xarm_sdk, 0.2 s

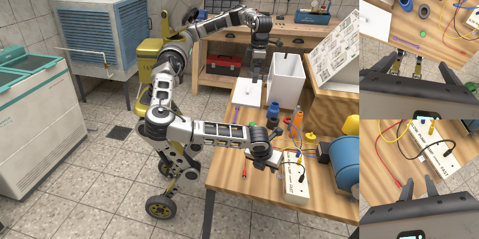R 446 -428 101, 36 32 -87, 84 -52 16, 30. L 400 -52 286, 0 0 -100, 0 -100 0, 110. Base. Camera 233 -1038 727, -14 80 -59, 99 16 -1
right.set_servo_cartesian([446.3, -427.8, 100.6, 169.9, -27.4, 62.9])
right.set_gripper_position(234)
left.set_servo_cartesian([400.3, -52.5, 285.7, -180.0, 0.0, 0.0])
left.set_gripper_position(850)
base.move(0.0, 0.0, 0.0)

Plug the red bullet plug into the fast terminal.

right.set_servo_cartesian([416.3, -409.2, 97.2, 171.1, -12.7, 67.8])
base.move(-0.2, 0.0, 0.0)
